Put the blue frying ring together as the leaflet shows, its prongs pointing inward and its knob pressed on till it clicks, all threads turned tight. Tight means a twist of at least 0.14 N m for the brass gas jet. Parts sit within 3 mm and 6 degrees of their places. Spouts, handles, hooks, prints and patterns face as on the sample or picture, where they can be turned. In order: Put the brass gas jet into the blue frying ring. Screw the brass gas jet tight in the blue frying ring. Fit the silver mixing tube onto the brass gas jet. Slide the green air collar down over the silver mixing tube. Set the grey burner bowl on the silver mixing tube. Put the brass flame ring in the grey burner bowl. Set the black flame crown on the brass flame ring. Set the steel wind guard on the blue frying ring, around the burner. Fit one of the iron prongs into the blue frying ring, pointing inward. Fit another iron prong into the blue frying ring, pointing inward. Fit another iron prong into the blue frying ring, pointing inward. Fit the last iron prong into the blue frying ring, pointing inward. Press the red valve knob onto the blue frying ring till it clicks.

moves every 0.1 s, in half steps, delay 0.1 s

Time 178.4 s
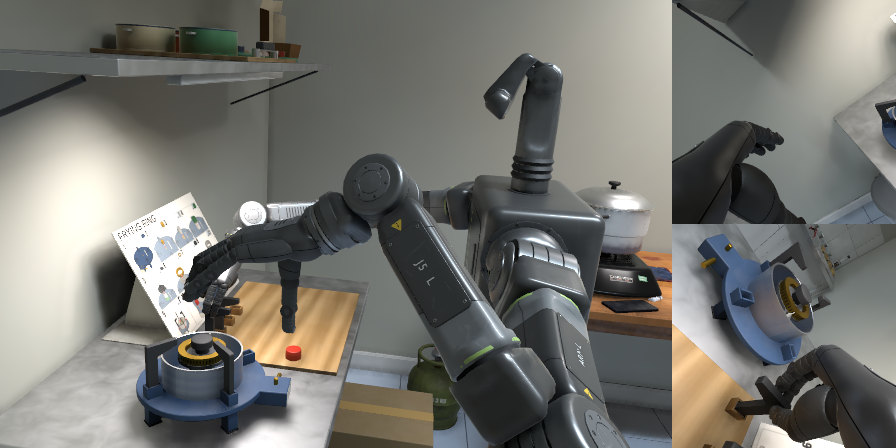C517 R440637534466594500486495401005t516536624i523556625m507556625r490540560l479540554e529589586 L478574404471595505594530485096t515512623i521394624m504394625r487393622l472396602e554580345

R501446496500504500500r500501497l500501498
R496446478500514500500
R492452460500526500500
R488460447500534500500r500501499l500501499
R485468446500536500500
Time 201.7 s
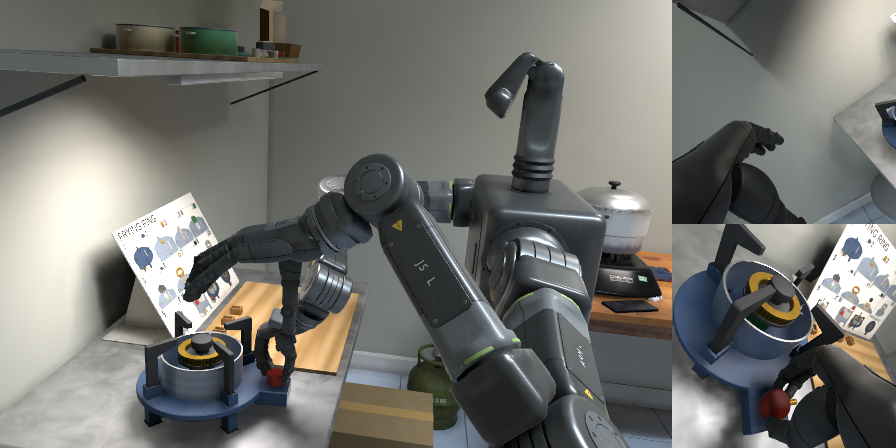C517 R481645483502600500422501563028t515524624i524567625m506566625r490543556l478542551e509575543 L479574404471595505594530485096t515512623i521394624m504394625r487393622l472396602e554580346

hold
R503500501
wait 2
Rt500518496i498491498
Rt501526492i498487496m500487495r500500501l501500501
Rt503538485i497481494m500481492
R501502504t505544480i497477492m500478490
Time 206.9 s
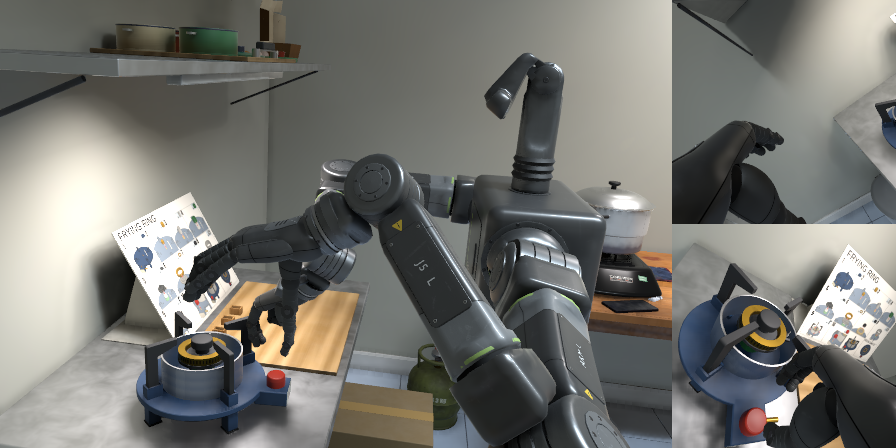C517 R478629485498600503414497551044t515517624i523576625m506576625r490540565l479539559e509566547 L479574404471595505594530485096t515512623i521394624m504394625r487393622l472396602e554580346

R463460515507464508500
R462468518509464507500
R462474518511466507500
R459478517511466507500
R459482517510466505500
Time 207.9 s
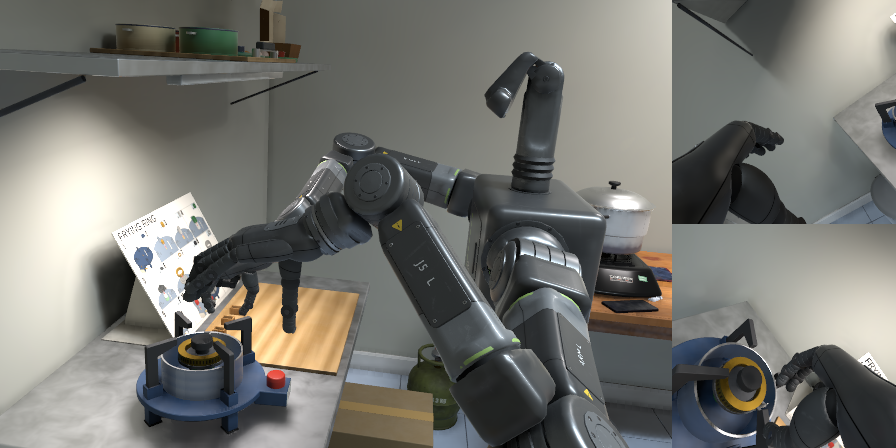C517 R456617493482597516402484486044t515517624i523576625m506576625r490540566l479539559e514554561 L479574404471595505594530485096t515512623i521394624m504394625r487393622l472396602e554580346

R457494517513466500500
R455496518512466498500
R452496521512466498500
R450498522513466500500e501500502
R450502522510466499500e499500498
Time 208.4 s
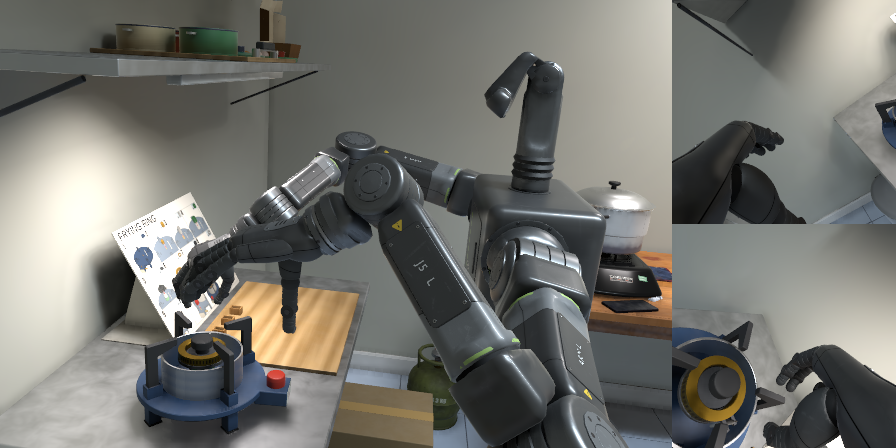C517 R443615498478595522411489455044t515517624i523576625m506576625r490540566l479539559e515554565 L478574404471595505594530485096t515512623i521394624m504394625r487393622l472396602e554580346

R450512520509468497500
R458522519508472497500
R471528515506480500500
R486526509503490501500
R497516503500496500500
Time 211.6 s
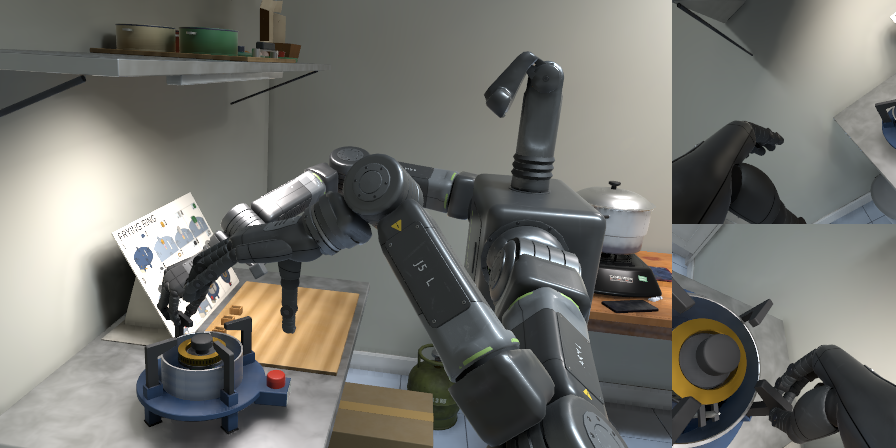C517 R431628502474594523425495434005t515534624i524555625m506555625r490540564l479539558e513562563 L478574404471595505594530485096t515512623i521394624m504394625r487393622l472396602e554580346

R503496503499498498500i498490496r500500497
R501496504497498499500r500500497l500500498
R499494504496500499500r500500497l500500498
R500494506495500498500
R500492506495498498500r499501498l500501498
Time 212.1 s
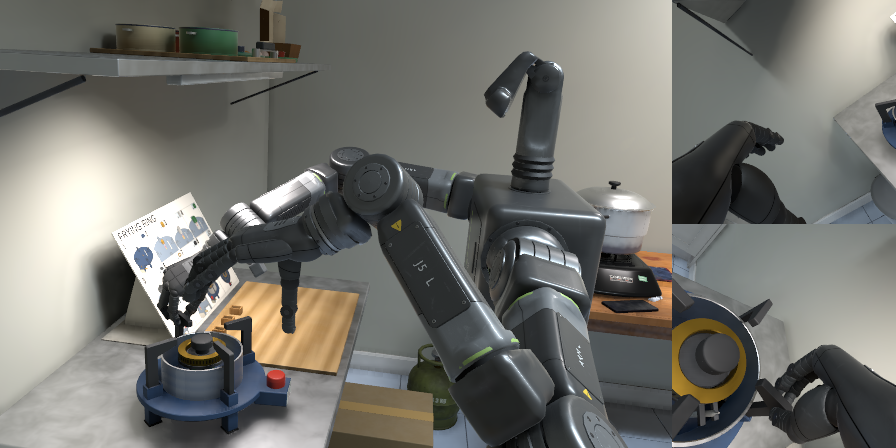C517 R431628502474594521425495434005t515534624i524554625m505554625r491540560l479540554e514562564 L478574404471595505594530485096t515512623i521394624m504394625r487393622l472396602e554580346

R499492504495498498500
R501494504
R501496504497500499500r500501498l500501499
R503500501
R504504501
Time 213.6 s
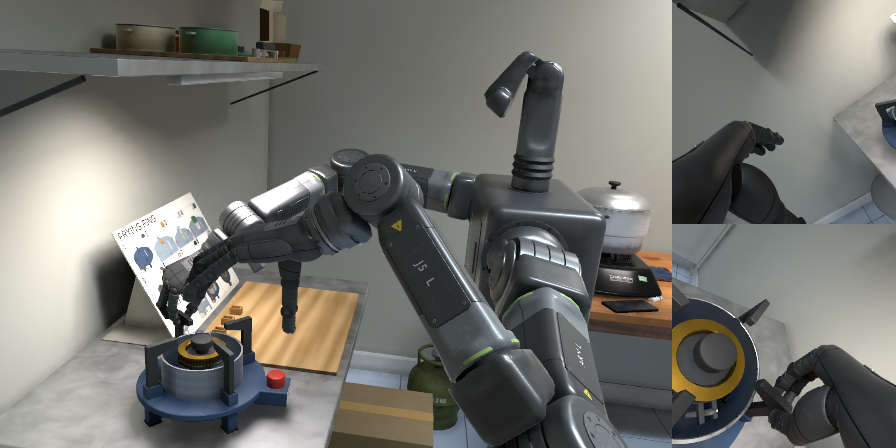C517 R431628503476596517426494433010t515532624i524556625m506557625r490542556l478542551e514563565 L478574404471595505594530485096t515512623i521394624m504394625r487393622l472396602e554580346

Rt500488500i500515500m500515500r500499506l500499503
R503498501t500484500i500518500m500518500r500499505l500499504
Rt500483500i500518500m501518500l500499502
Rt500489500r500500502l501498504
Rt500495500r500500502
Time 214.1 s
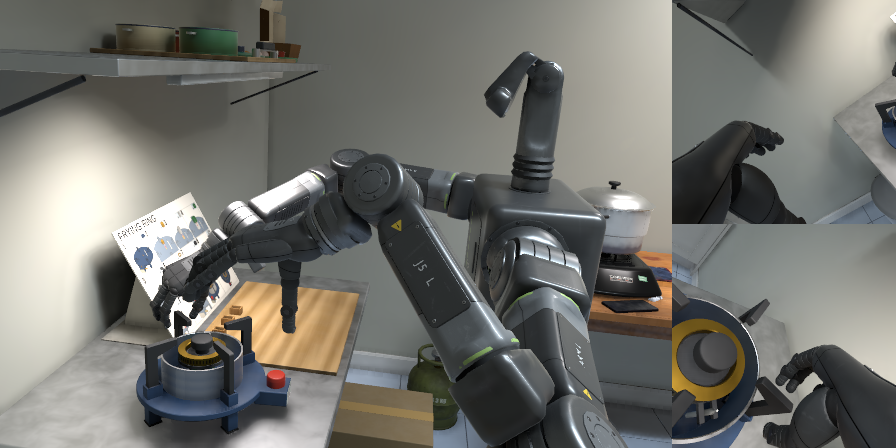C517 R431628503476596517426494433049t515514625i524578625m506578625r490541561l478540555e514563565 L478574404471595505594530485096t515512623i521394624m504394625r487393622l472396602e554580346

Ri500502500r500500502l501499503
Rr500500502
R503490501r500500502l500500502e501488496
R503474501r500500502
R503456503
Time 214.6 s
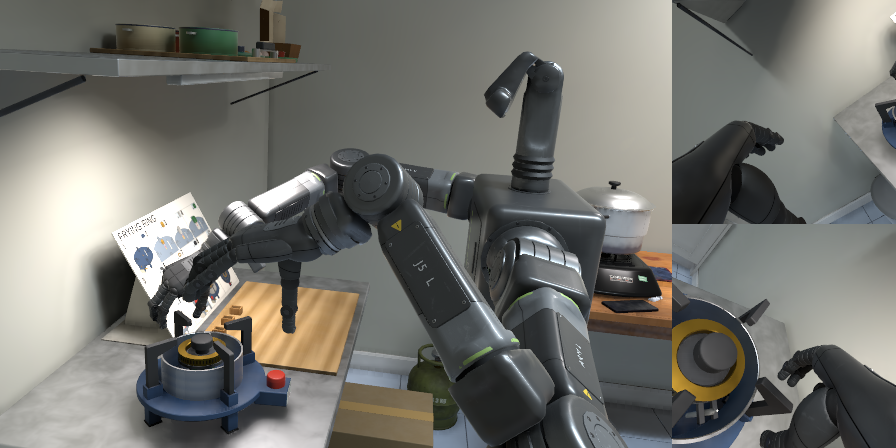C517 R431627503476596517426494433060t515509625i524584625m507584625r490540564l479539559e514563565 L478574404471595505594530485096t515512623i521394624m504394625r487393622l472396602e554580346

R505438509499500503500
R516428522497500510500
R527420541496500518500
R538420559495500523500e551460577
R544428571496500525500
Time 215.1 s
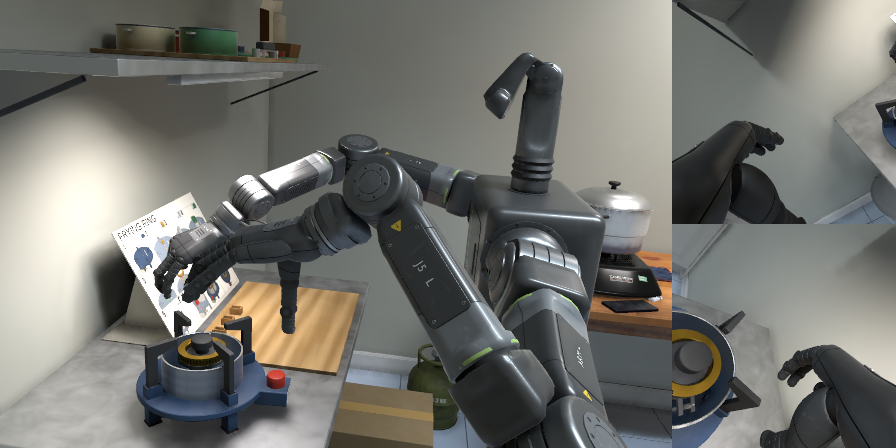C517 R433611507469594516427487433060t515509625i524584625m507584625r490541566l479539560e519555573 L478574404471595505594530485096t515512623i521394624m504394625r487393622l472396602e554580346

R545438573495500523500
R542448566494500519500
R534456554496500514500
R522468539499500509500
R512480523500500506500
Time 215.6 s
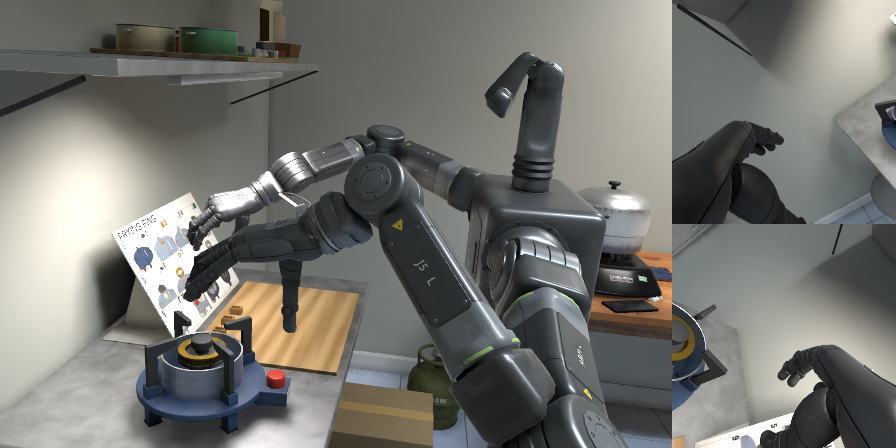C517 R444595524452587512431470434060t515509625i524584625m507584625r490541566l479539560e535551593 L479574404471595505594530485096t515512623i521394624m504394625r487393622l472396602e554581346

R506492511
hold
hold
hold
hold
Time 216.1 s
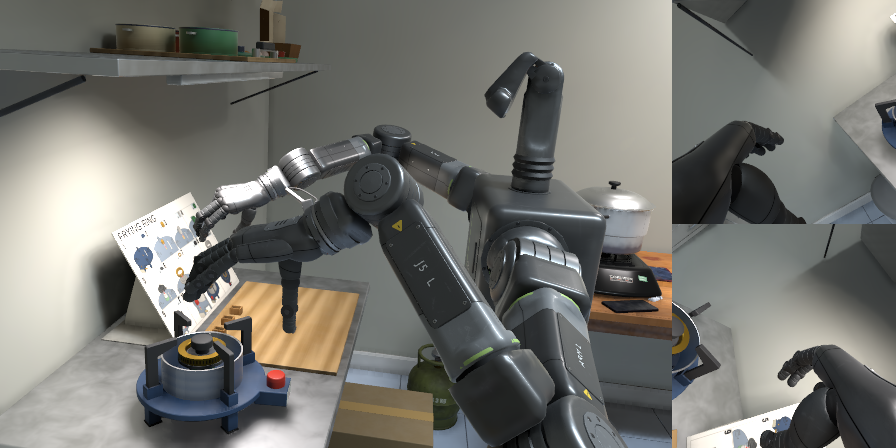C517 R445593527449585512431469434060t515509625i524584625m507584625r490541566l479539560e538551596 L479574404471595505594530485096t515512623i521394624m504394625r487393622l472396602e554581346

hold
hold
hold
hold
hold
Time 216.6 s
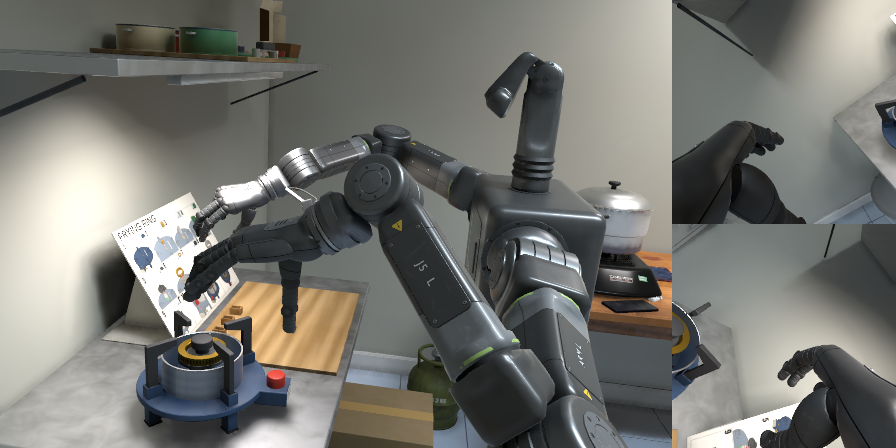C517 R445593527449585512431469434060t515509625i524584625m507584625r490541566l479539560e538551596 L479574404471595505594530485096t515512623i521394624m504394625r487393622l472396602e554581346

done
